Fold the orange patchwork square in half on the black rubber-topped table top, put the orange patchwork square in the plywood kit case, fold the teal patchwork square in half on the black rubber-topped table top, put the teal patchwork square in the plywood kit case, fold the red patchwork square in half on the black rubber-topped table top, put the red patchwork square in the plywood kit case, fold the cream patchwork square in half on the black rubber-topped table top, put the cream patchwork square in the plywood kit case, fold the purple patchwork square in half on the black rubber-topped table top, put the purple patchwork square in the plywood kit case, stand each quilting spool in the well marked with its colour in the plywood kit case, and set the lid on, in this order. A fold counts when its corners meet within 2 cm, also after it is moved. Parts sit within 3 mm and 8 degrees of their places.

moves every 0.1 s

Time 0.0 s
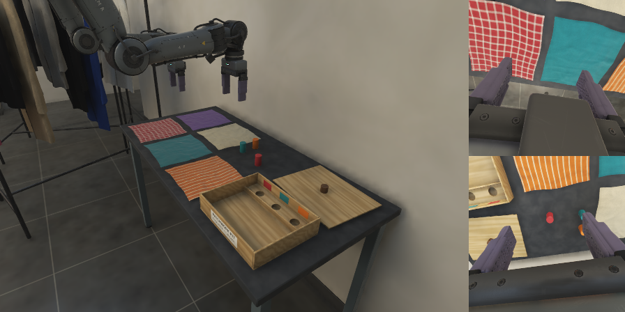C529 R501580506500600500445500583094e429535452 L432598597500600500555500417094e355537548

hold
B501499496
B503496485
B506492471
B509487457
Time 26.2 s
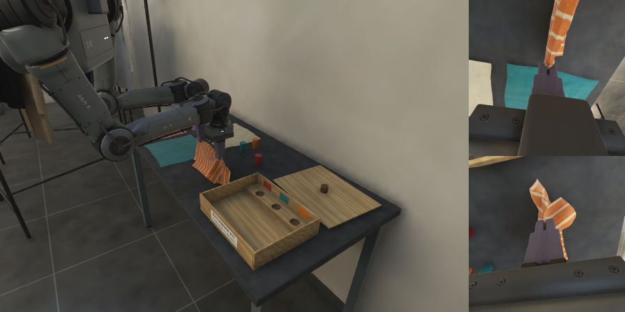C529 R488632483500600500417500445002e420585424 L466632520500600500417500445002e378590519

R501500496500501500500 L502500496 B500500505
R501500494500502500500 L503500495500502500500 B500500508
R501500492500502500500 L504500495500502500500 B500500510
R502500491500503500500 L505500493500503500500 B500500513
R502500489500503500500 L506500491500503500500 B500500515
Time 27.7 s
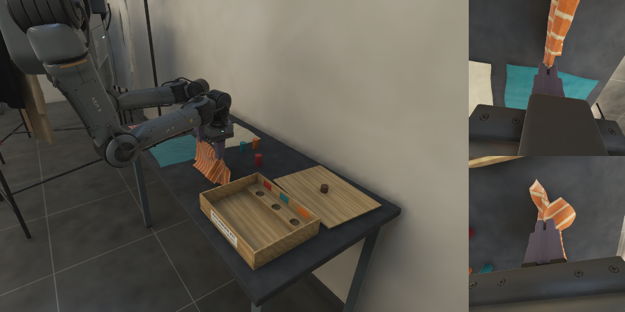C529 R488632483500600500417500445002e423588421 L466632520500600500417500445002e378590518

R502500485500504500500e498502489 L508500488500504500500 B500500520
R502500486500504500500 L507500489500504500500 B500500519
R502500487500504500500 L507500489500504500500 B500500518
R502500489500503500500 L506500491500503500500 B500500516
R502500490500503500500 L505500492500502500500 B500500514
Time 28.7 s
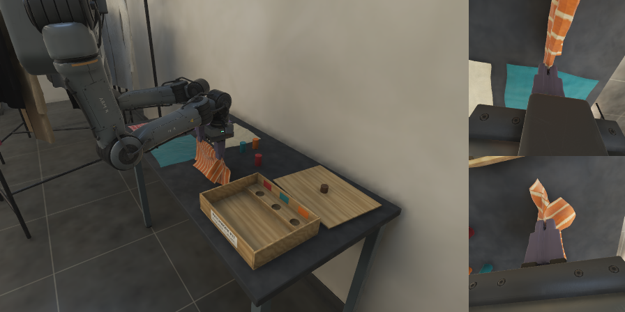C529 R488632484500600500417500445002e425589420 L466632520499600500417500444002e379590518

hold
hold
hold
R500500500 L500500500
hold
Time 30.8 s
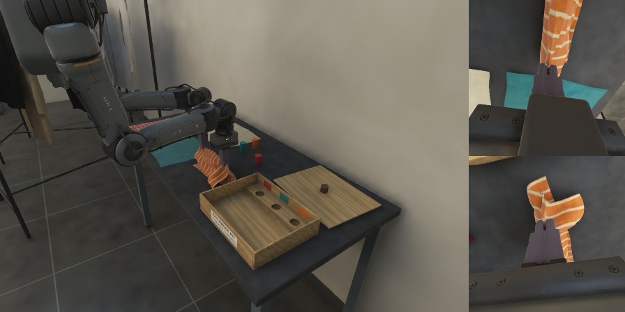C529 R492641487500600500417500445002e428589424 L469641522500600500417500445002e380590522

R510509506 L510509506
R510510506 L510510506
R509510506 L509510506
R509510506 L509510506
R509511506 L509511506
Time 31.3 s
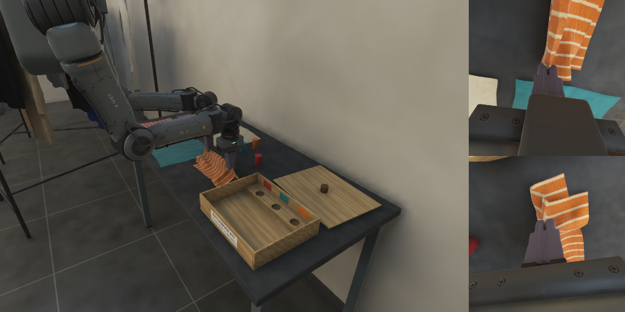C529 R498647490500600500417500445002e432587428 L474647526500600500417500444002e385589525

R509511506 L508512506
R507511505 L508511506
R507512505 L507512505
R507513504 L507512504
R507512504 L506512504
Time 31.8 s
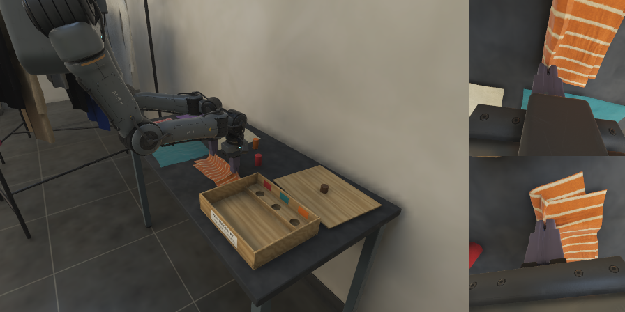C529 R502653493500600500417500445002e436585433 L479653529500600500417500444002e390588529

R506512504 L506513504
R505512503 L505512503
R503507502 L503507502
hold
hold
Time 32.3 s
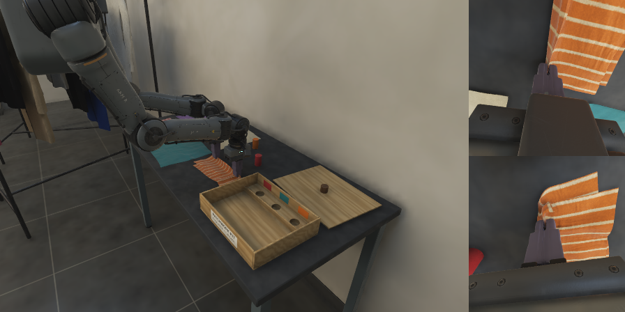C529 R504658495500600500417500445002e439583435 L481657530500600500417500445002e393587531

hold
R500500499500500500523 L499502499500500500523
R500499499 L499501499
hold
R500499500 L499501499
R500498500 L499500499
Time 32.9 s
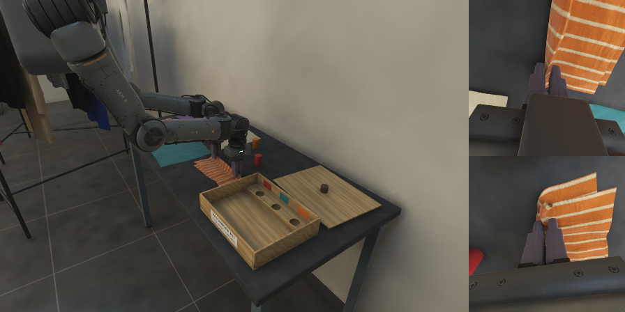C529 R504657494500600500417500445014e439584435 L481657530500600500417500445017e393588531

R500497500 L500498500
R500494500 L500494500
R500491500 L500490500
R500489500 L500488500
R500489500 L500488500
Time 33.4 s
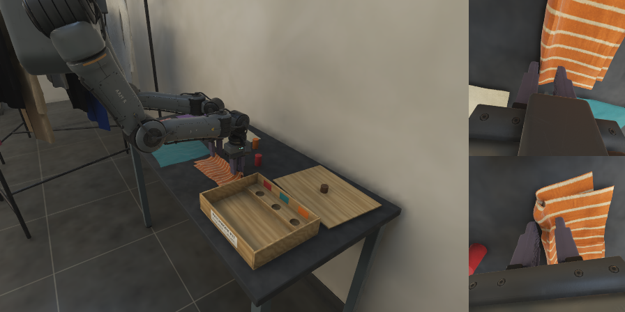C529 R504653494500600500417500445025e438584434 L481653530501600500417500445025e392588529

R500488500 L500489500
R499489500500500500504 L499490499500500501504
R496492498 L496491497
R493494495500500500509 L492494495500500500510
R490495492 L489495493
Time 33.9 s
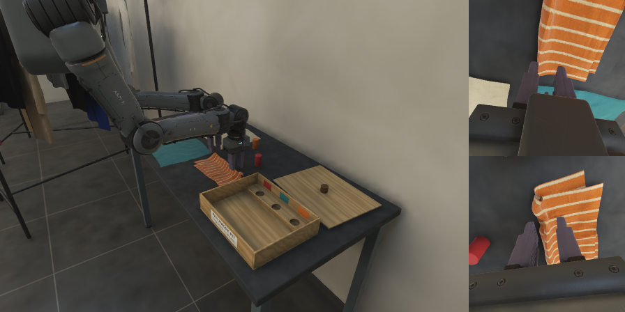C529 R503648494500600500417500445034e436585432 L479648529500600500417500445025e390588527

R487495491500500500507 L488494492500500500516
R487493492 L487494491
R486493492500500500505 L486494491500500500505
R487494491 L487493492
R488494491499500501504 L487493492500500500504
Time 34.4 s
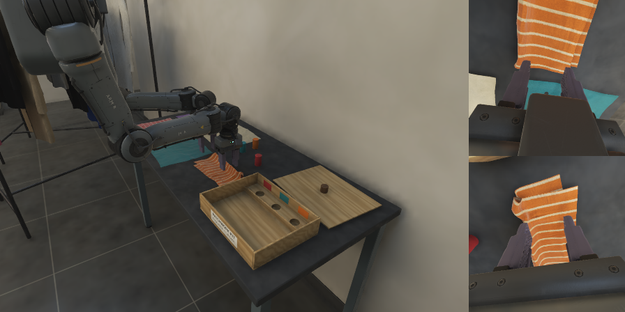C529 R495645489501600501417501445046e430588426 L472645524500600500417500445046e383590524

R489494493 L490494493
R491495495500500500500 L492496495
R495498497 L495498497
hold
hold
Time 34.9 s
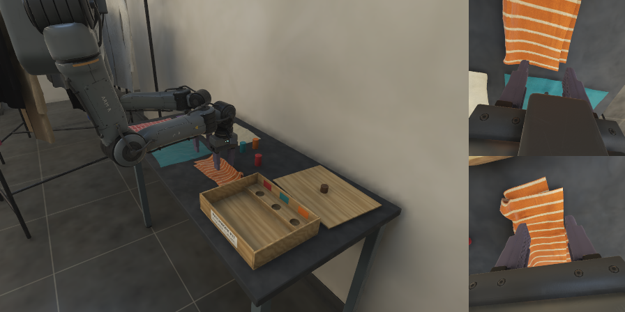C529 R492643486500600500417500445050e427589423 L468643522500600500417500445050e379590522

hold
R507503502 L506503506
R515506503500500500497 L512507512
R520506505 L516508516
R519506504 L516508515500500500497
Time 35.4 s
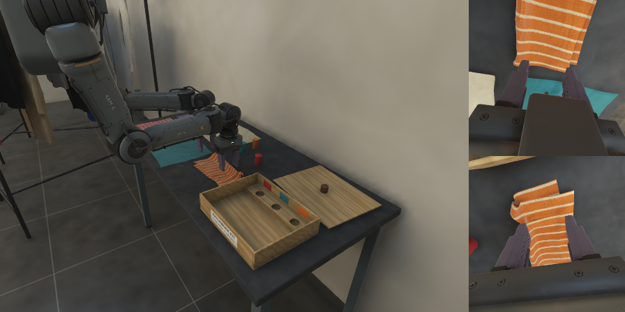C529 R497645487500600500417500445050e430588426 L473645526500600500417500445050e383590524

R518506504 L514508514
R518506503 L514508514
R518506504 L515508515
R517506504 L513508514
R510508502 L507509508
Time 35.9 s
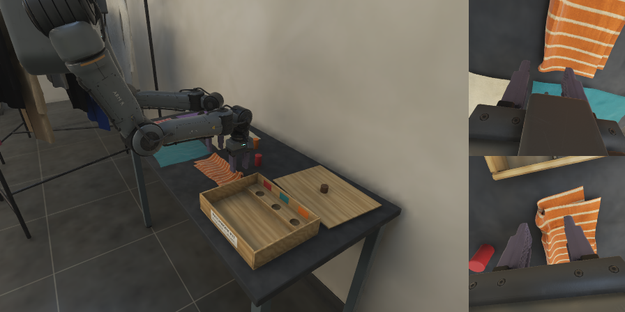C529 R507648490500600500417500445047e438585431 L480650534500600500417500445047e392588529

R503510500 L502511503
R499512499 L499514500
R499513500 L500515499
R500512501 L501514500
R500509500 L500512500
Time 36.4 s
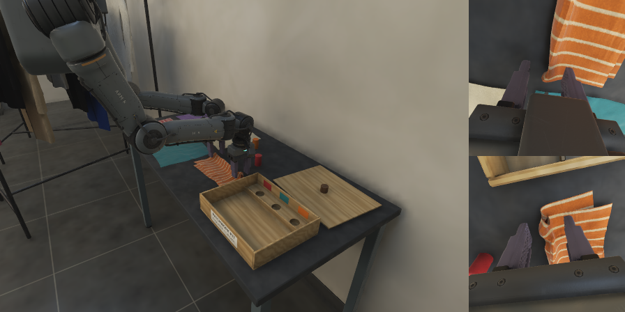C529 R508655490500600500417500445047e439584432 L481657535500600500417500445047e393587532

R500505500 L499507500
R500502500
hold
hold
R499500500500500500460 L500500500500500500460
R499500499500500500460 L500500500500500500460
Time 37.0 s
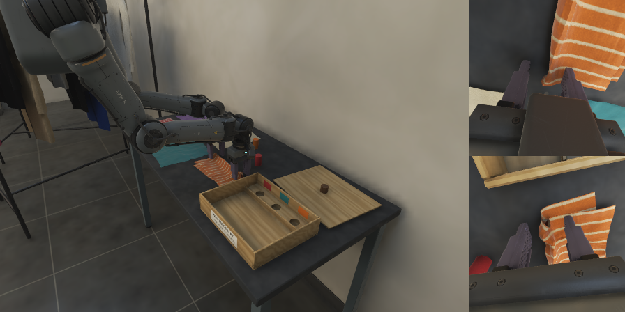C529 R508656490500600500417500445047e439584433 L481659535500600500417500445047e393587532

R500500499500500500460 L500500500500500500460
hold
hold
R500500501500500500467 L500500500500500500468
hold
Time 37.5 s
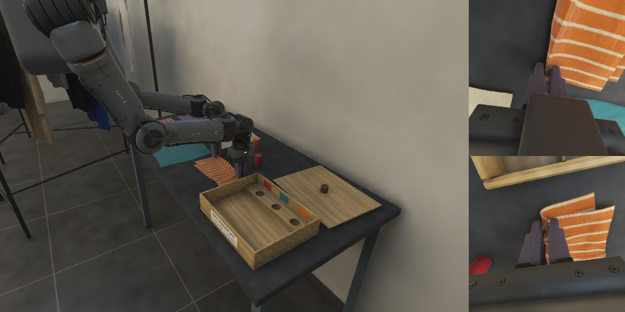C529 R508656490500600500417500445005e439584432 L481659535500600500417500445003e393587532

R500500500
hold
hold
hold
hold
R497493498 L496493498
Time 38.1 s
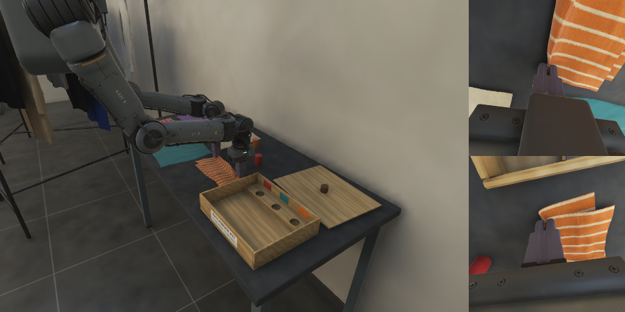C529 R508656490500600500417500445002e439584432 L481659535500600500417500445002e393587532

R494486496 L492485495
R492484494 L489482493
R493484494 L489482494
R494483495 L491482495
R494483495 L491482494
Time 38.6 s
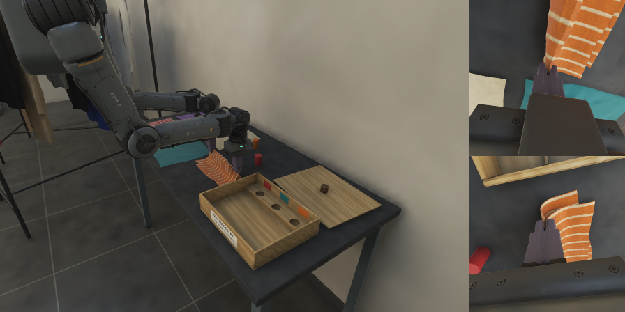C529 R504647487500600500417500445002e435586429 L476649532501600500417500445002e387589527

R493484494 L490482494
R492485494 L490483494
R492487495 L490486494
R491489494 L490487494
R489488492 L488486493
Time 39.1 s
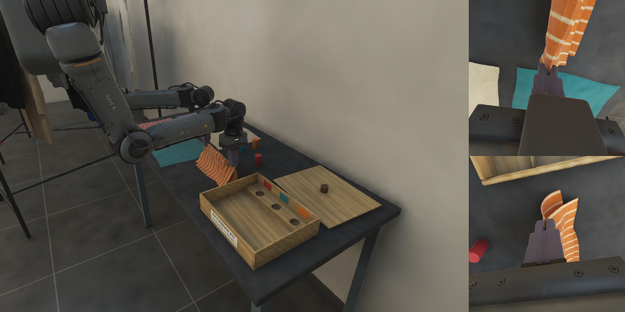C529 R500639484500600500417500445002e431588425 L470640528501600500417500445002e381590522

R487486491 L487485491
R487485491e492503488 L486484491
R487486491 L487484491
R488487492 L488486492
R490490493 L490489494
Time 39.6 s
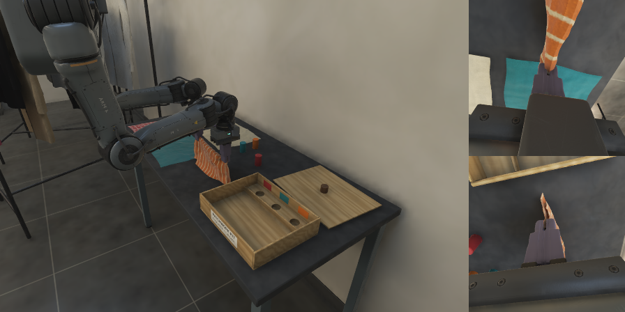C529 R493632479500600500417500445002e426589419 L463632523500600500417500445002e375590517

R495494496 L495494497
R498498499 L499498499
hold
hold
hold
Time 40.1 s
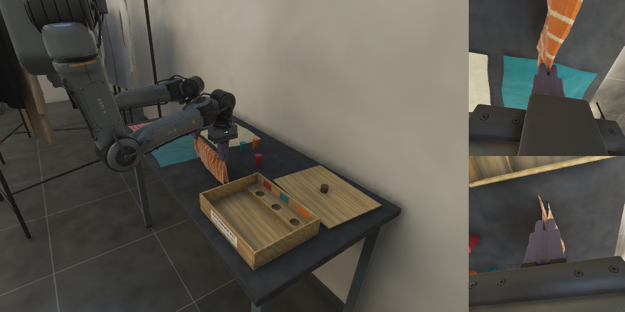C529 R491630478500600500417500445002e425590418 L462630523500600500417500445002e374590516

hold
hold
hold
hold
R506503504 L505503504
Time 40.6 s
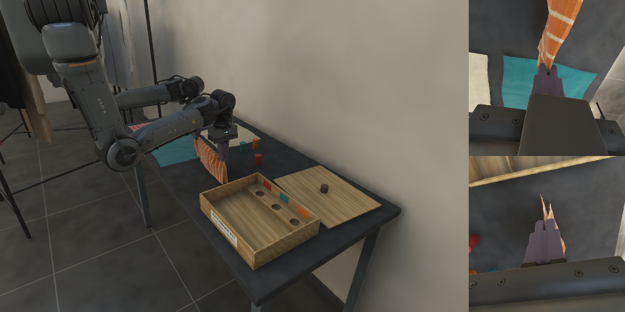C529 R491630478500600500417500445002e425590418 L462630523500600500417500445002e374590516

R512506508 L511506508
R515507510 L515506510
R514508509 L514507509
R513509508 L513509508
R512509508 L513510508
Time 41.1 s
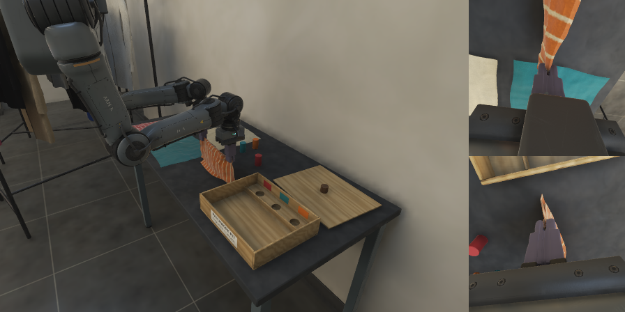C529 R498634482500600500417500445002e430588424 L468634527500600500417500445002e381590519

R513509508 L513509509
R513510508 L512510509
R512511508 L512511508
R511512508 L512511508
R512512508 L512511507
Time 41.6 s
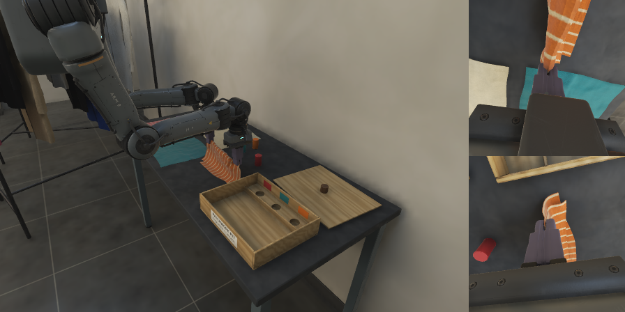C529 R505640487500600500417500445002e436586429 L475640532500600500417500445002e387589524

R511512507 L511512507
R511512506 L511513507
R510513506 L510513507
R510514507 L509514506
R509514507 L510514506
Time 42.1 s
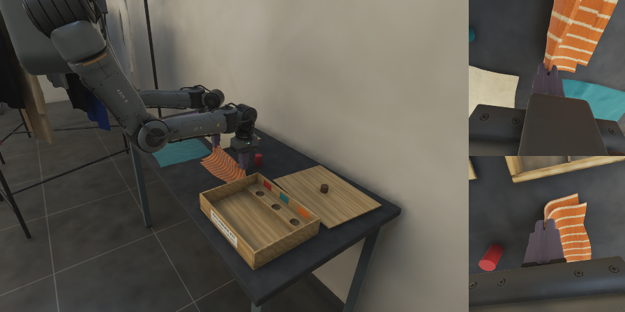C529 R511648491500600500417500445002e441583434 L481647536500600500417500445002e393588529

R508514506 L509515506
R508514505 L508514506
R508515505 L507515505
R507515505 L507515504
R506515504 L507515504
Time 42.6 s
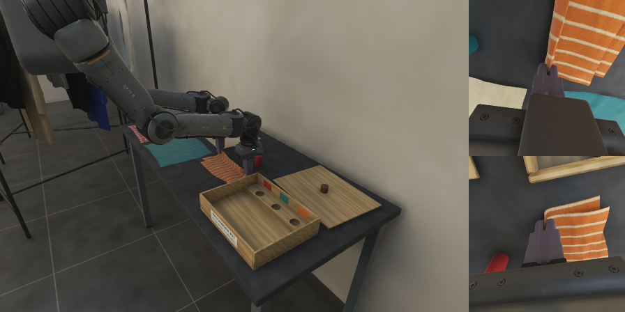C529 R515656494500600500417500445002e447579439 L486656539500600500417500445002e398586533

R506514503 L506514504
R504509502 L503509502
hold
hold
hold
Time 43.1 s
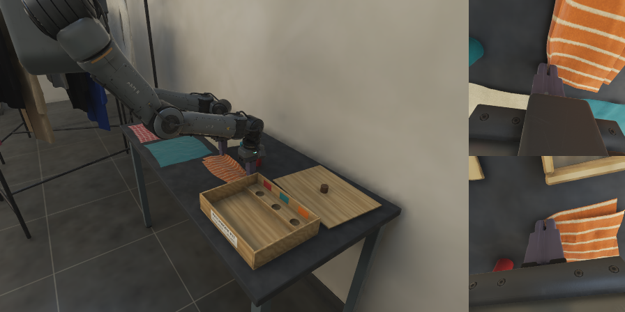C529 R518659495501600500417501445002e450577441 L488659540501600500417501445002e400584535

R496502498500500501523 L496503499500500501523
R496501498 L496502499
hold
R497501499 L497502499
R499499500 L499500499
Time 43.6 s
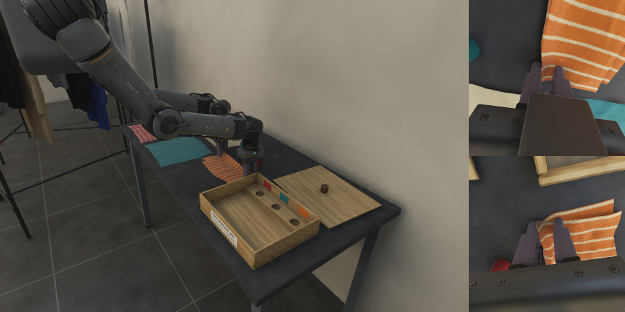C529 R517659495500600500417500445025e449577440 L487659540500600500417500445025e400585535

R501497501 L501497500
R500493500 L501493500
R500488500 L499489500
R499487499 L499487500
R500487500 L500486500
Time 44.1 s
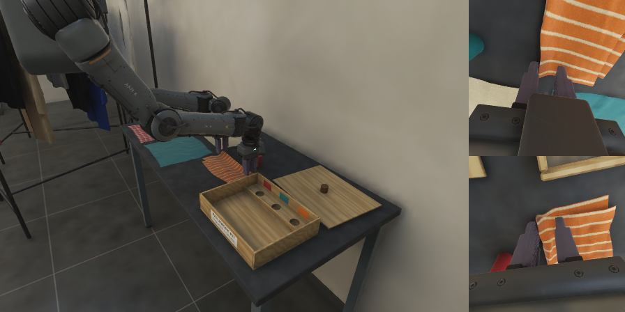C529 R517655495500600500417500445025e448578439 L487655540500600500417500445025e399585534

R500487500 L501486500
R499487500500500500497 L500487499500500500497
R494490498 L495491495
R487494496 L490495491
R481496494 L485496488500500500493
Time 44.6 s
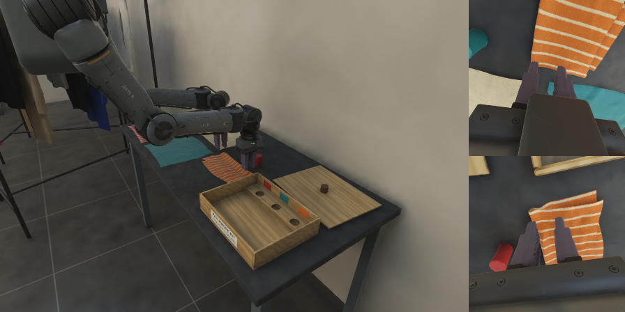C529 R514649494500600500417500445022e445581437 L485649538500600500417500445025e397586531

R478495494500500500492 L483494486500500500489
R477495494 L483494485
R478495494 L484495485
R481495494 L486495487
R485496496 L488496490
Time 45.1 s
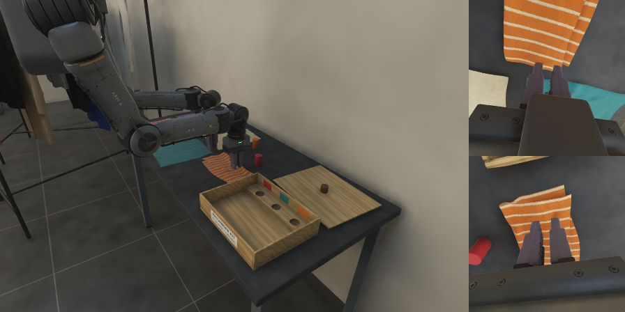C529 R502646491500600500417501445014e435586430 L476646530500600500417500445014e388589526

R492498498 L494498495
R498499499500500500497 L498500499500500500497
hold
hold
hold
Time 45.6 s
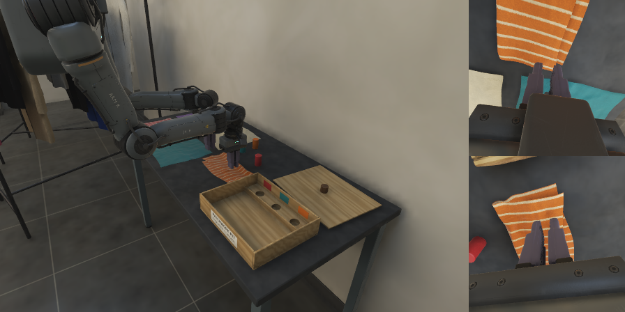C529 R500645490500600500417500445011e433587429 L475645529500600500417500445014e386589525

hold
hold
hold
R500506500 L501505500
R499512500 L501511500
R499515501 L502515500
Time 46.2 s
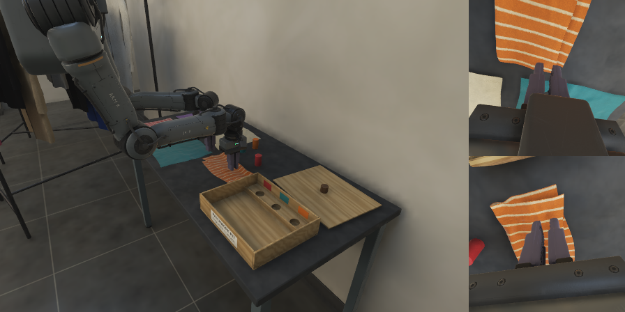C529 R500648490500600500417500445011e433587429 L475648529500600500417500445011e386589526

R499517501 L502517500
R499517500 L502518500
R499517500 L501517500
R499516500 L501515500
R500512500 L502513501
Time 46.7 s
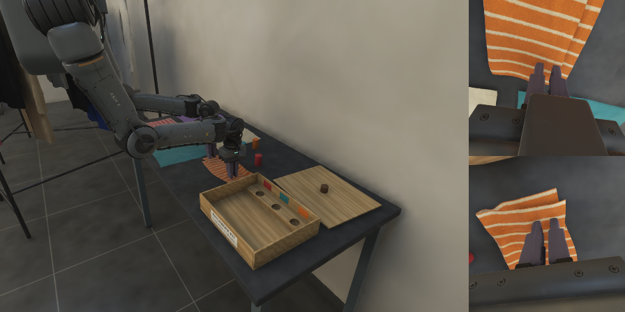C529 R500656490500600500417500445011e434586430 L476656529500600500417500445011e388589530

R500508500500500500500 L501509500
R500506500 L500506500
R499505500 L500504499
R500504500 L500504500
R500502500
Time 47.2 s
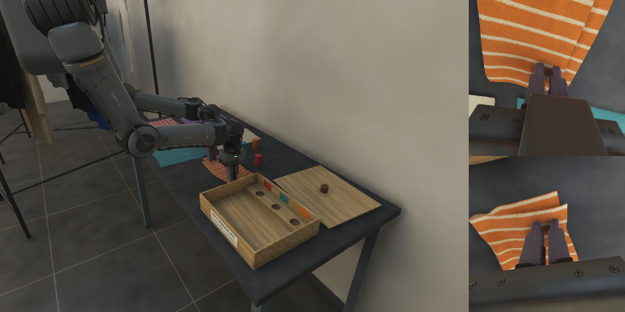C529 R500661490500600500417500445011e434586430 L476661529500600500417500445011e389588531

hold
hold
L500500498
R502500499 L500500497
R503500498 L500500496
